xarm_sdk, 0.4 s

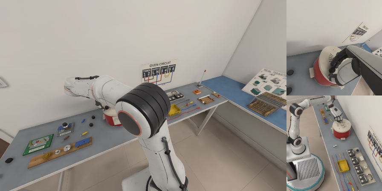R 606 183 177, 1 0 -100, 60 -80 0, 32, tips 21 40 177, 34 93 178, 9 94 178, -14 57 94, -30 55 85. Camera 21 124 682, 73 -30 -61, -38 -92 0
arm.set_servo_cartesian([605.9, 182.8, 177.4, -180.0, -0.4, 36.9])
arm.set_gripper_position(202)
arm.move_thumb(21.4, 39.8, 176.9)
arm.move_index(33.8, 93.3, 178.3)
arm.move_middle(8.9, 93.8, 178.3)
arm.move_ring(-13.7, 57.2, 93.9)
arm.move_little(-30.0, 55.4, 84.9)

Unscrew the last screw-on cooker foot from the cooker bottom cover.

arm.set_servo_cartesian([607.1, 183.8, 176.0, -180.1, 0.4, 12.0])
arm.set_gripper_position(119)
arm.move_thumb(21.4, 46.8, 176.9)
arm.move_index(33.8, 86.2, 178.4)
arm.move_middle(8.9, 86.8, 178.3)
arm.move_little(-29.6, 55.5, 85.0)
